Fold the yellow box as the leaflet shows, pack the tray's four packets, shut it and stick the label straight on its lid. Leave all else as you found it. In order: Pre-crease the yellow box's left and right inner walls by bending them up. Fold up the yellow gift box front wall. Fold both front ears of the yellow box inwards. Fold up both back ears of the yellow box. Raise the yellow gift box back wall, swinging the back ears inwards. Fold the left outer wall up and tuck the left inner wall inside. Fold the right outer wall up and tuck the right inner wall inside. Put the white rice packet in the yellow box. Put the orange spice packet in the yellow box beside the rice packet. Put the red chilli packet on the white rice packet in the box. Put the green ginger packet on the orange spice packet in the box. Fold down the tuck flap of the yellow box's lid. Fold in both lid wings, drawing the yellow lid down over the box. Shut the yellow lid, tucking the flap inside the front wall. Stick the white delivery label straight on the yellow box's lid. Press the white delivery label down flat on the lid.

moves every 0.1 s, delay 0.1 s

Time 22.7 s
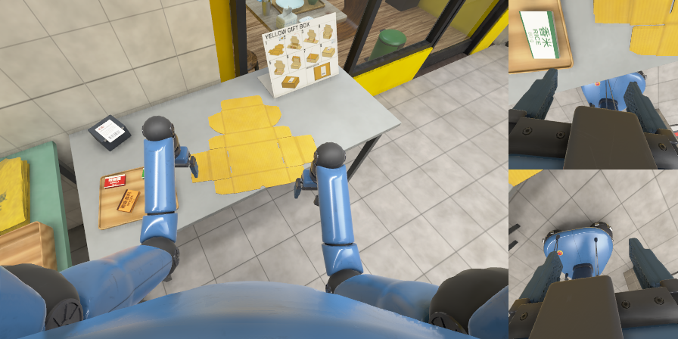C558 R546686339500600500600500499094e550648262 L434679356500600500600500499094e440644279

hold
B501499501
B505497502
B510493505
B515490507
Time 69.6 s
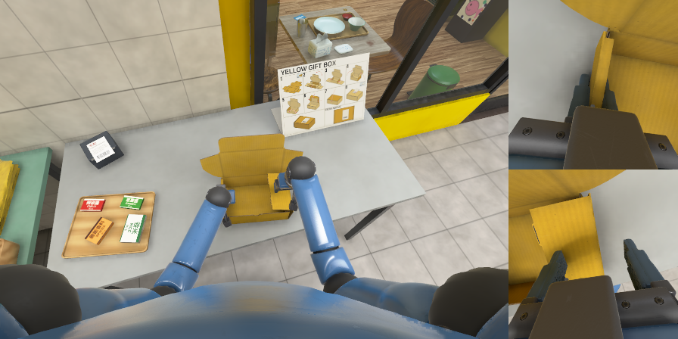C558 R527699352498597525600500509088e547649260 L467719353494590544600502509014e445650254

R495528513511500501460
R500529513511500500460
R505528513510500498460
R506525510507500497460
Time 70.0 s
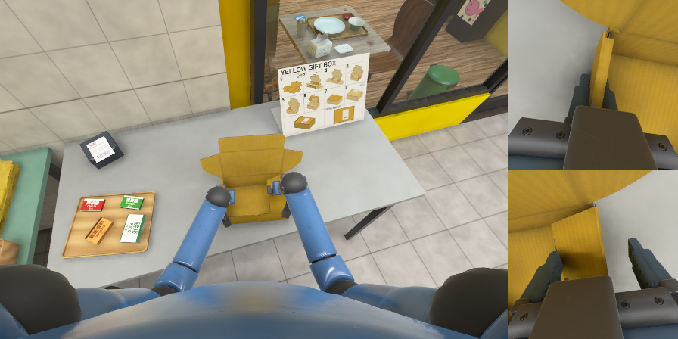C558 R524710357497591541600499509085e548649257 L467719353494590544600502509014e445650254

R505515506504500498460
R502506503501500499460
R502503502500500499460
R502502502500500499460
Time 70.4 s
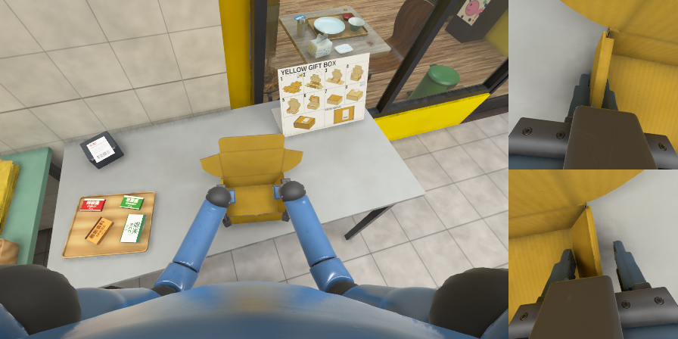C558 R526717359499588547600496509054e548649257 L467719354494590544600502509014e445650255

R503500502500500499466
R503501502
R501505502
R499509501500501498500
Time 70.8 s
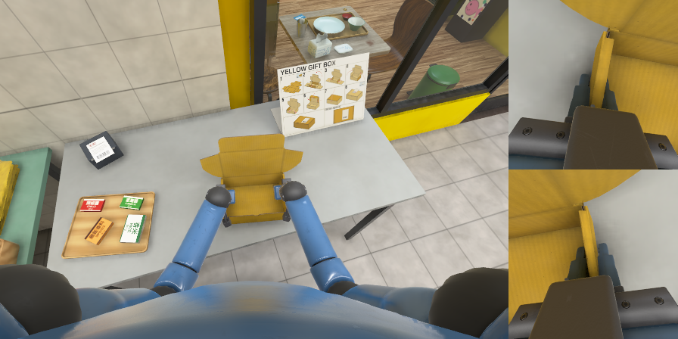C558 R526717359498588547600498509016e548649256 L466719353494590544600502508014e444650254

R500513501
R501516501
R501519501
R501522501
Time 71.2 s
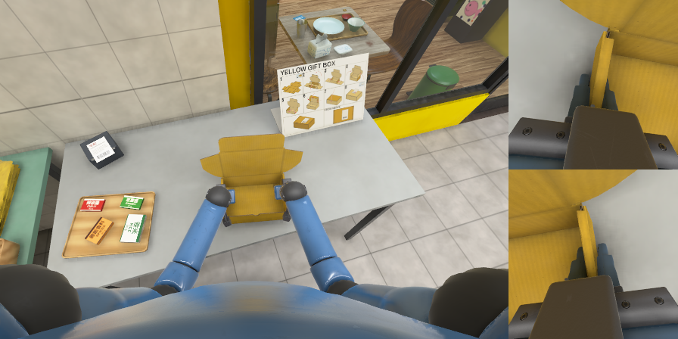C558 R526718360498588548600498509015e548649258 L466720354494590544600502508014e445650256

R501522501
R501521501500499498510
R500520501501499498504
hold
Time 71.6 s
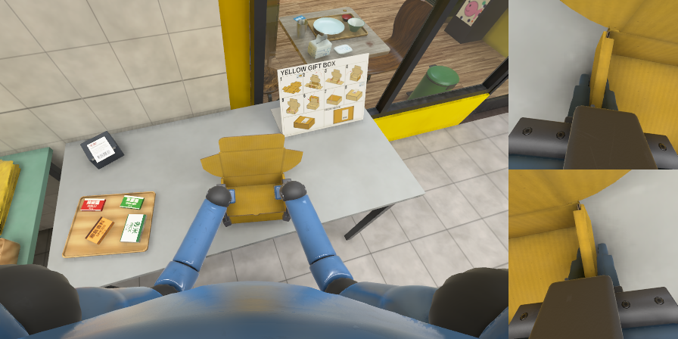C558 R527719360499589546600497508015e548649259 L467720355494590544600502508014e445650256

hold
hold
R500517502502501499500
hold
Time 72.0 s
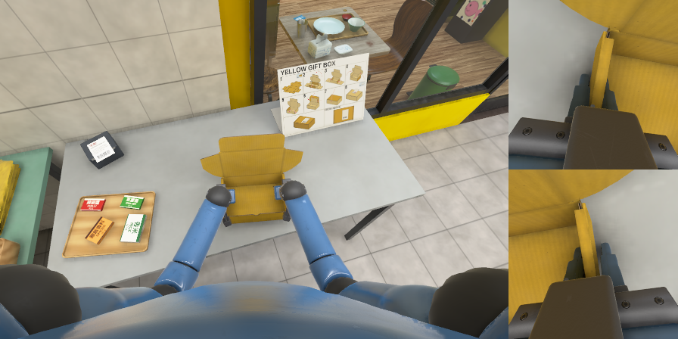C558 R527720360499589545600497509018e547649259 L467720355494590544600502508014e445650256

hold
hold
hold
R500502503499500500500 L500502503499500500500
hold
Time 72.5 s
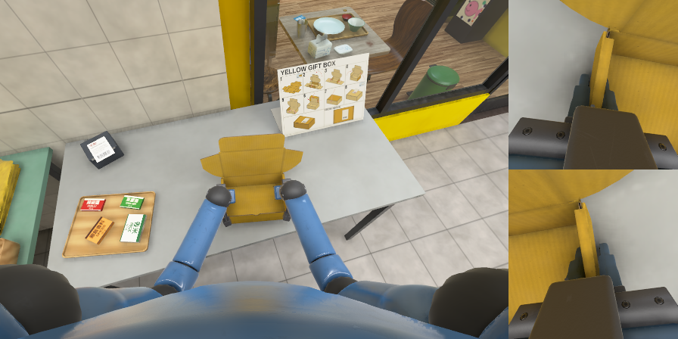C558 R526720360498590544599497510019e547649260 L467719354495590544600502509014e445650256

hold
hold
R500503500
R500500500500500500500 L500500500500500500500
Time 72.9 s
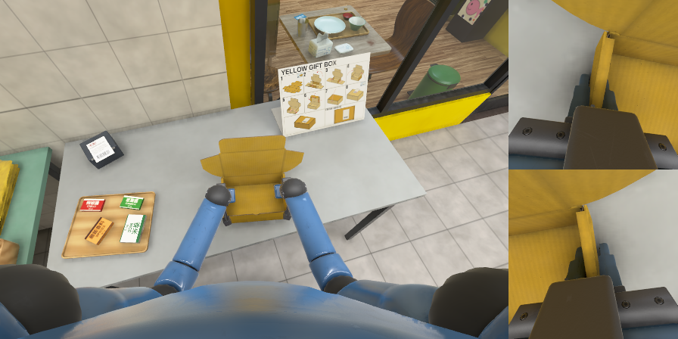C558 R527719359499590543599497510019e548649259 L467719354495590543600501508014e445650254

hold
hold
hold
hold
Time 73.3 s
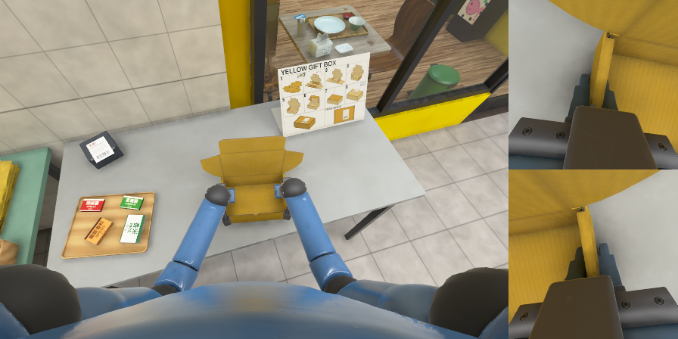C558 R527719359499590543599497510019e547649258 L467719354496590543600501508014e445650254

R500500500 L500500500500500500500
hold
R500500500 L500500500
hold
hold
R500500500500500500515 L500500500500500500521
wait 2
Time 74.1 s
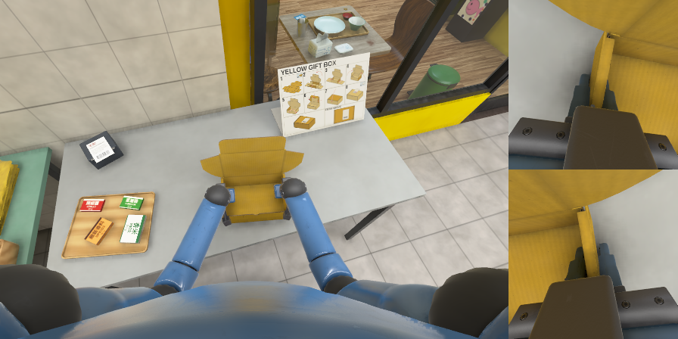C558 R527719359499590543599497510019e547649258 L467719354496590543600500508020e445650254

hold
hold
hold
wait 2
R501490493498500500500 L499486492498500500500
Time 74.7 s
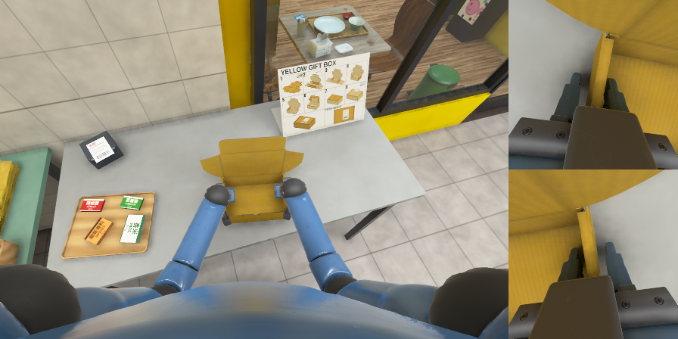C558 R526719359499590543599497510034e547649258 L467719354496590543600501508034e445650254

R502479486496501501500 L499470484496500500500
R502468485495501501500 L500460483496500499500
R503461486495501501526 L498458484495501499540
R513464486494502501500 L485467485494501500540
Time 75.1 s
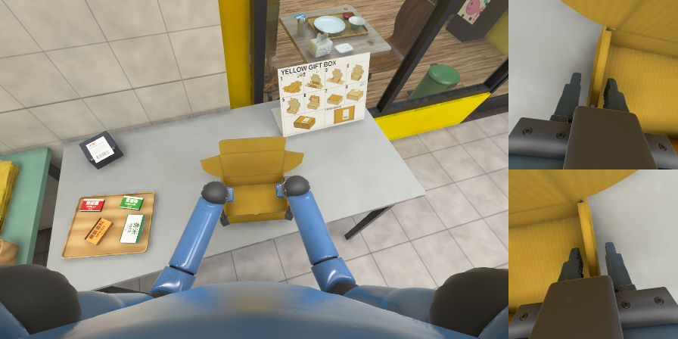C558 R527710354498592538600498509034e548649255 L466708348496592539600500508034e443650250

R526472486493503501500 L470480485493501500540
R537483487492503500500 L459493485493501499540
R545491488492503499500 L453501485494501500540
R547494488492503499500 L451505485494502500529
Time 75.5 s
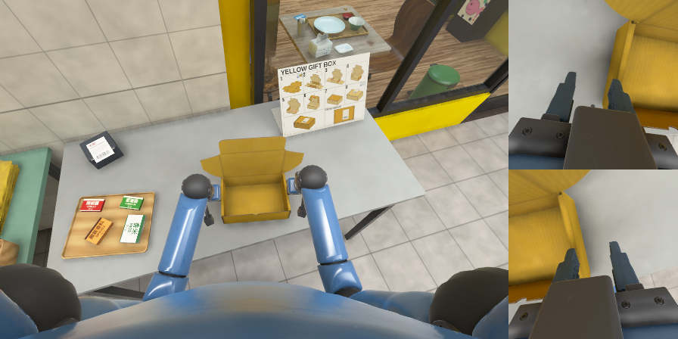C558 R537698348498596529600500505052e550650252 L455698341498596529600500506054e442650246

R548495487492503500500 L452505486494502500500
R548495488492503500500 L452505486495501501500
R545495489493503499500 L451505486495501501500
R528497493496502499500 L451506485494501500500
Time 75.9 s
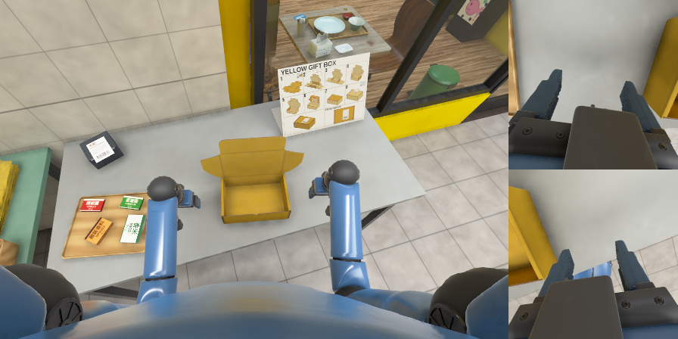C558 R558695343499598518600501501060e551650254 L433700335499598521600500503083e443650244

R509499498498501499500 L451506486494501500500
L451505486494502501500
L451505486494502501500
L450505486494501501500
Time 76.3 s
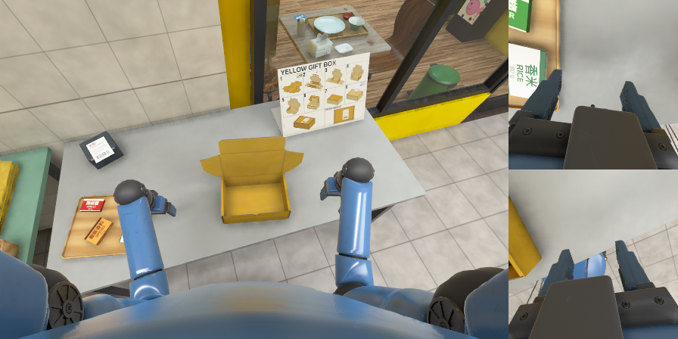C558 R565694341500599514600500499060e552649255 L412703328500599513600500501083e443650248

L451505485493501501500
L451505486494502501500
L454505487495501500500
L471503492496500501500
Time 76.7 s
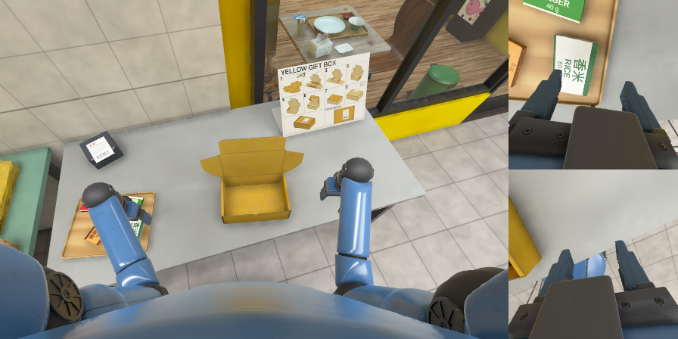C558 R565694341500599514600500499060e552649255 L390705322500600504600500498083e437649255

hold
hold
L501499500
hold
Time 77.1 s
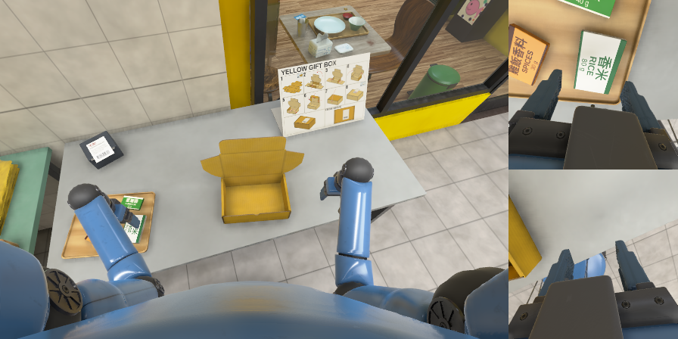C558 R566694341500599514600500499060e552649255 L383706320500600500600500498083e434649258

hold
L501513502500501499500
L502526503
L502527502
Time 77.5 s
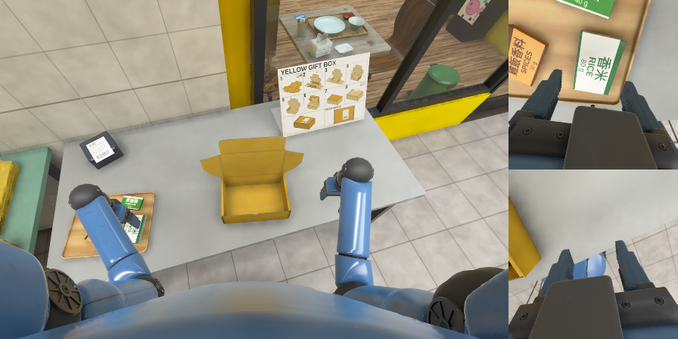C558 R565694341500599514600500499060e552649255 L383708320500600500600500498083e434649259

L501521501
L501511500
hold
L500500499
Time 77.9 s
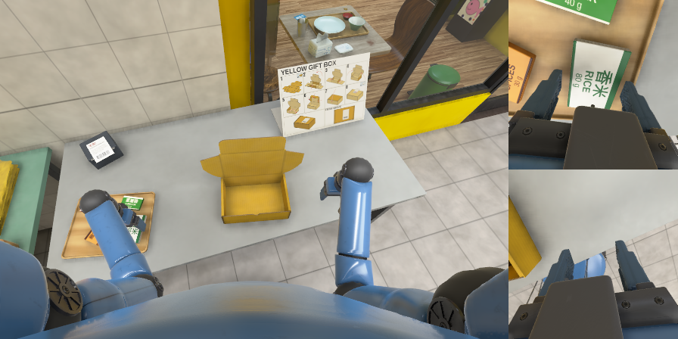C558 R565694341500599514600500499060e552649255 L383718321500600500600500497083e433649259

hold
hold
L500502500
L500504500
L500505500
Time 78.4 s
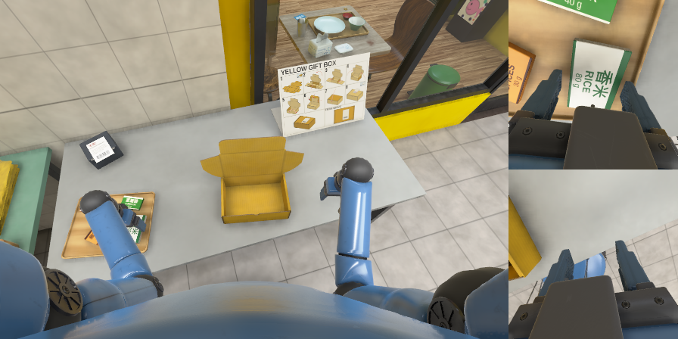C558 R565694341500599514600500499060e552649255 L383718321500600500600500497083e433649259

L500505500
L500505500
L500504500
hold
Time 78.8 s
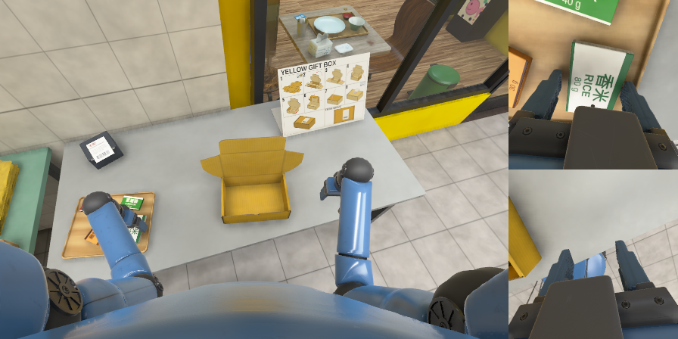C558 R565694341500599514600500499060e552649255 L383720321500600500600500497083e433648260

hold
L500499500500500500497
hold
hold
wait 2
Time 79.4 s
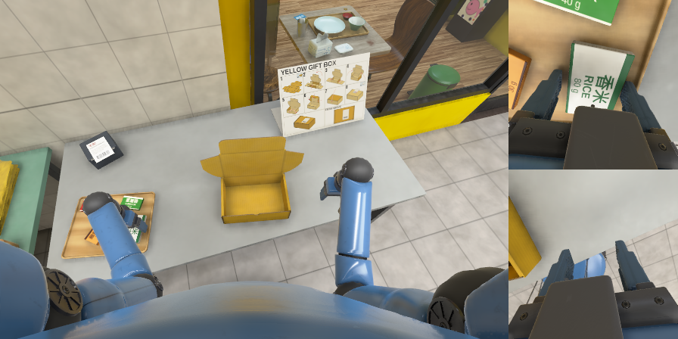C558 R565694341500599514600500499060e552649255 L383721321500600500600500497082e433648260

L500500500500500500497
hold
L500500500500500500497
hold
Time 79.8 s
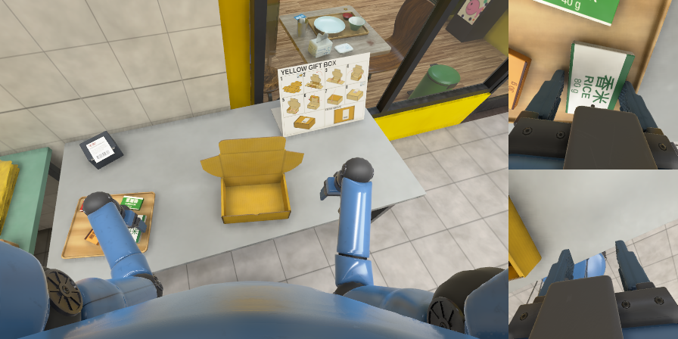C558 R565694341500599514600500499060e552649255 L383721321500600500600500497074e433648260

L500500499500500500497
hold
L500500500500500500497
hold
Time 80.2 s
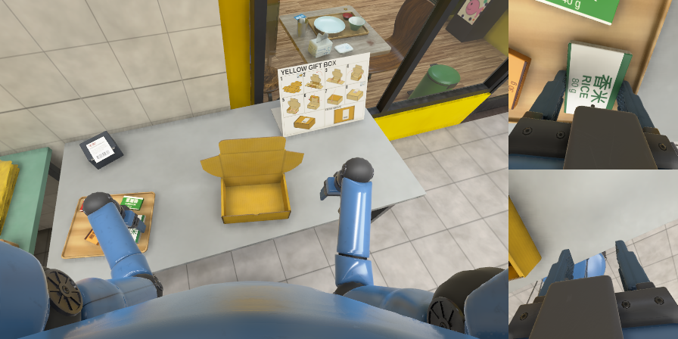C558 R565694341500599514600500499060e552649255 L383721321500600500600500497070e433648260

hold
L500499500500500500497
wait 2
L501485500
L505471501
L519471505
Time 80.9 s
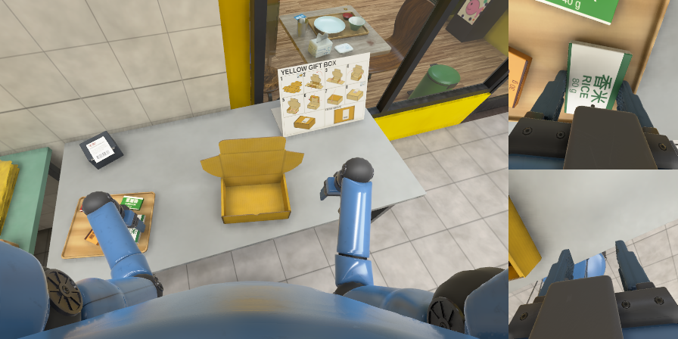C558 R565694341500599514600500499060e552649255 L384718321500600500600500497069e433649259

L534478509500499500500
L545485512
L550491513500498500500
L551492513
